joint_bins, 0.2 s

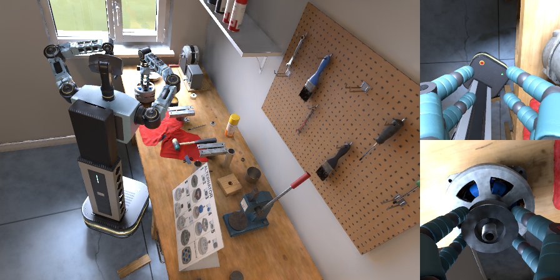R joints 104 11 -91 71 102 -97 -140, 509 -9 145, 0 -1 -100, -93 -36 1, 47, tips 19 -31 130, 19 32 131, -19 32 131, -19 -33 131. L joints 114 52 -88 114 -68 103 6, 398 181 200, 2 2 -100, 51 -86 0, 36, tips 19 26 131, 19 -26 131, -19 -26 131, -19 25 131. Torso joints 674. Base. Camera -919 -617 1281, 69 3 -72, 24 -95 19

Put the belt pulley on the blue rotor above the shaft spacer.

127 127 128 127 128 128 127 111 128 113 131 128 153 135 127 151 134 128 103 135 128 128 128 128 128 128 128 82 128 128 128 128 128 128 128 128 128 128 128 128 128 128 128 128
